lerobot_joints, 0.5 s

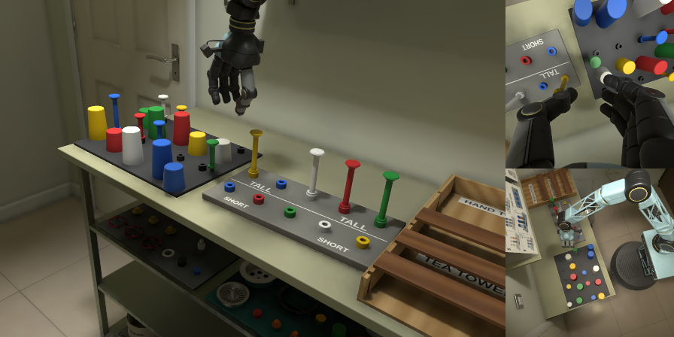R joints 38 37 25 99 -8 47 -90, 714 -187 216, 5 15 -99, 21 96 16, 43, tips 0 -34 176, 30 32 178, 0 32 178, -30 32 178. Torso joints 609. Camera -3 -940 540, 66 61 -44, 70 -71 6
{"j1.pos": 38.0, "j2.pos": 36.9, "j3.pos": 25.1, "j4.pos": 99.1, "j5.pos": -7.8, "j6.pos": 47.0, "j7.pos": -89.7, "grip.pos": 28, "thumb_x.pos": 0.0, "thumb_y.pos": -34.4, "thumb_z.pos": 175.7, "index_x.pos": 30.3, "index_y.pos": 32.0, "index_z.pos": 178.0, "middle_x.pos": 0.0, "middle_y.pos": 32.0, "middle_z.pos": 178.3, "ring_x.pos": -30.3, "ring_y.pos": 32.0, "ring_z.pos": 177.9, "t1.pos": 609.1}

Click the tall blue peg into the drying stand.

{"j1.pos": 29.8, "j2.pos": 32.2, "j3.pos": 26.1, "j4.pos": 108.1, "j5.pos": -7.1, "j6.pos": 41.6, "j7.pos": -80.0, "grip.pos": 28, "thumb_x.pos": 0.0, "thumb_y.pos": -33.9, "thumb_z.pos": 175.3, "index_x.pos": 30.3, "index_y.pos": 31.4, "index_z.pos": 177.8, "middle_x.pos": 0.0, "middle_y.pos": 32.0, "middle_z.pos": 178.3, "ring_x.pos": -30.3, "ring_y.pos": 32.2, "ring_z.pos": 177.9, "t1.pos": 609.0}
